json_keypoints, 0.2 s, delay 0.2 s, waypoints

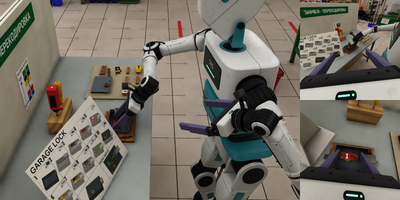R 535 -98 37, 60 -11 -79, -18 -98 0, 83. L 274 247 319, 53 -75 -41, -78 -62 13, 128. Base. Camera 573 1113 1043, -13 -80 -59, -99 16 0
{"right": {"points": [463.3, -84.6, 132.1, 544.6, -47.6, 36.9, 525.9, -148.5, 37.0]}, "left": {"points": [211.0, 336.6, 368.2, 216.9, 201.4, 328.5, 331.7, 292.9, 309.8]}, "base": [0.0, 0.0, 0.000]}

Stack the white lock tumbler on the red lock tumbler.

{"right": {"points": [460.4, -97.2, 176.3, 541.7, -60.0, 81.3, 523.2, -160.9, 81.3]}, "left": {"points": [211.0, 336.8, 368.2, 216.9, 201.6, 328.5, 331.7, 293.1, 309.8]}, "base": [0.0, 0.0, -0.001]}
